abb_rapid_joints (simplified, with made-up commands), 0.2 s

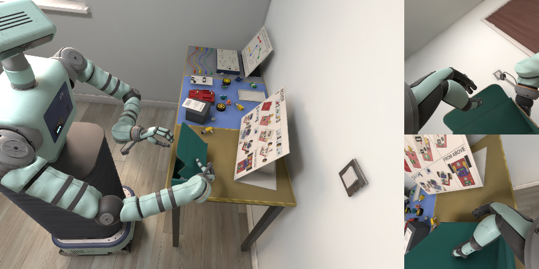R joints 53 22 -15 58 97 -82 88, 626 -70 902, -19 95 -24, 69 -4 -72, 81, tips 13 -5 104, 18 89 104, 4 89 106. L joints 49 23 -68 117 -27 -90 115, 479 -49 1021, 87 -30 -39, -41 -3 -91, 20, tips 12 -23 104, 17 -55 105, 3 -56 105. Torso joints 245. Base. Camera 520 -601 1691, 10 66 -74, 99 -5 9
T_ROB_R: MoveAbsJ [53.3,21.7,-15.0,58.3,97.5,-82.2,87.7], v10, fine, tool0;
T_ROB_R: g_MoveTo 80.6;
T_ROB_R: Set_thumb [12.8,-5.3,103.9];
T_ROB_R: Set_index [17.7,88.8,103.9];
T_ROB_R: Set_middle [3.8,89.4,105.6];
T_ROB_L: MoveAbsJ [48.6,22.7,-67.7,116.9,-27.0,-90.3,115.3], v10, fine, tool0;
T_ROB_L: g_MoveTo 19.8;
T_ROB_L: Set_thumb [12.4,-23.1,104.3];
T_ROB_L: Set_index [17.4,-55.4,105.1];
T_ROB_L: Set_middle [3.3,-55.6,104.9];
Set_torso [245.2];
Set_base [0.0,0.0,0.0];

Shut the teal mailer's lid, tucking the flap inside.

T_ROB_R: MoveAbsJ [53.3,21.7,-15.0,58.3,97.4,-82.1,87.6], v10, fine, tool0;
T_ROB_R: Set_thumb [12.8,-5.3,102.9];
T_ROB_R: Set_index [17.5,88.1,104.5];
T_ROB_R: Set_middle [3.8,89.6,105.6];
T_ROB_L: MoveAbsJ [51.2,23.4,-68.8,116.7,-25.9,-88.9,113.3], v60, fine, tool0;
T_ROB_L: g_MoveTo 19.5;
T_ROB_L: Set_thumb [12.2,-23.2,104.3];
T_ROB_L: Set_index [17.4,-55.5,105.1];
T_ROB_L: Set_middle [3.4,-55.6,104.9];
Set_base [0.0,-0.1,0.0];
